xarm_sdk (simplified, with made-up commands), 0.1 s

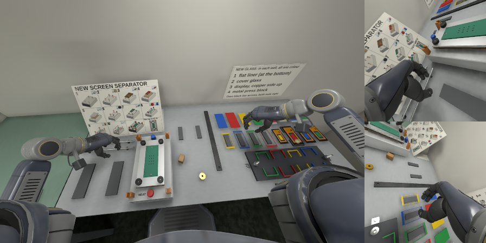R 391 -357 172, 0 0 -100, 64 77 0, 28, tips 15 25 124, 24 68 125, 6 68 125, -10 41 66, -22 39 59. L 382 292 91, 0 -1 -100, -77 64 -1, 32, tips 15 -23 124, 24 -71 126, 6 -70 125, -10 -40 66, -21 -39 59. Base. Head -6 52. Camera 107 -8 624, 62 -6 -78, -10 -99 0
right.set_servo_cartesian([391.5, -356.6, 172.0, 179.9, 0.0, 140.0])
right.set_gripper_position(245)
right.move_thumb(15.0, 25.4, 124.4)
right.move_index(23.5, 68.2, 125.3)
right.move_middle(6.3, 67.9, 125.0)
right.move_ring(-9.7, 40.5, 66.0)
right.move_little(-21.6, 39.0, 59.2)
left.set_servo_cartesian([381.9, 292.4, 91.4, -179.6, -0.5, -130.1])
left.set_gripper_position(285)
left.move_thumb(14.9, -23.2, 124.4)
left.move_index(24.2, -70.6, 125.5)
left.move_middle(6.3, -70.3, 125.4)
left.move_ring(-10.2, -40.2, 65.7)
left.move_little(-21.2, -39.3, 59.3)
base.move(0.0, 0.0, 0.0)
head.move(-5.8, 51.6)

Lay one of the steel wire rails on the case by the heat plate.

right.set_servo_cartesian([391.5, -356.8, 171.9, 179.9, -0.1, 140.0])
right.set_gripper_position(247)
right.move_thumb(15.2, 25.3, 124.4)
right.move_index(23.5, 68.0, 125.3)
right.move_middle(6.3, 68.2, 124.8)
right.move_ring(-9.7, 40.6, 66.1)
right.move_little(-21.4, 39.5, 58.7)
left.set_servo_cartesian([395.1, 308.6, 84.6, -179.7, -0.3, -120.8])
left.move_thumb(15.1, -23.1, 124.4)
left.move_index(24.2, -70.7, 125.5)
left.move_middle(6.3, -70.4, 125.3)
left.move_ring(-10.2, -40.1, 65.7)
left.move_little(-20.9, -39.4, 59.4)
